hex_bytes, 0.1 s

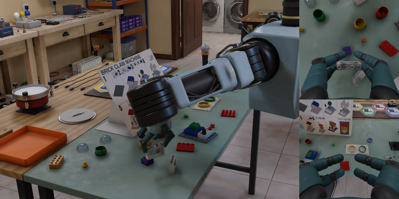R 352 410 1607, -63 72 29, 41 0 91, 20, tips 19 -18 109, 19 18 109, -19 18 109, -19 -18 109. L -10 578 1144, -21 90 38, 88 0 47, 16, tips 19 19 128, 19 -13 126, -19 -37 131, -19 37 131. Base. Camera 669, -1 35 94, 100 4 0

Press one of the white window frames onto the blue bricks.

800800800800800800D2A8008008008008008008008008008008008008698A781879D8028D59D380080080080080080080080F7FF8007E47FF800800800
